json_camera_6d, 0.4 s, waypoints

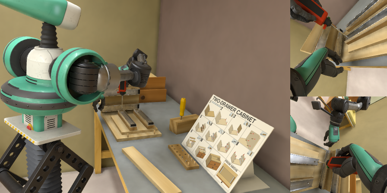R -134 -67 1589, -1 75 66, -100 -3 2, 35, tips 16 19 124, 21 70 125, 4 70 125, -13 69 121, -29 65 109. L -276 75 1613, -12 81 57, -67 35 -65, 12, tips 16 -33 125, 24 -61 125, 7 -60 125, -10 -40 66, -21 -39 60. Base. Camera 646, 5 -95 -30
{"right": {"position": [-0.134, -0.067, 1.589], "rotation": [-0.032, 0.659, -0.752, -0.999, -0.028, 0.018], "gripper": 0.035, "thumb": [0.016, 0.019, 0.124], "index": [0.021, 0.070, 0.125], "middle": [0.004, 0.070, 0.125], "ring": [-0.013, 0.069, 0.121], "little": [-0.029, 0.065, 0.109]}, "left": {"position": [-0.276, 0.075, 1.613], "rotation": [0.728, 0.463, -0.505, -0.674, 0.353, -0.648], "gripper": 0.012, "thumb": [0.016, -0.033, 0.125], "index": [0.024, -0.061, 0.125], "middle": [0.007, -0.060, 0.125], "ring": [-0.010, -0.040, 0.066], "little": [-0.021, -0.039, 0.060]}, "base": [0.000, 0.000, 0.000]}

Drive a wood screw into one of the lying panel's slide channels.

{"right": {"position": [-0.134, -0.064, 1.589], "rotation": [-0.034, 0.662, -0.749, -0.999, -0.031, 0.018], "gripper": 0.021, "thumb": [0.017, 0.064, 0.106], "index": [0.021, 0.045, 0.117], "middle": [0.005, 0.055, 0.119], "ring": [-0.013, 0.064, 0.120], "little": [-0.028, 0.064, 0.109]}, "left": {"position": [-0.276, 0.074, 1.613], "rotation": [0.728, 0.460, -0.508, -0.675, 0.353, -0.648], "gripper": 0.012, "thumb": [0.015, -0.033, 0.125], "index": [0.024, -0.060, 0.126], "middle": [0.007, -0.060, 0.125], "ring": [-0.010, -0.040, 0.065], "little": [-0.021, -0.039, 0.060]}, "base": [0.000, 0.001, 0.000]}
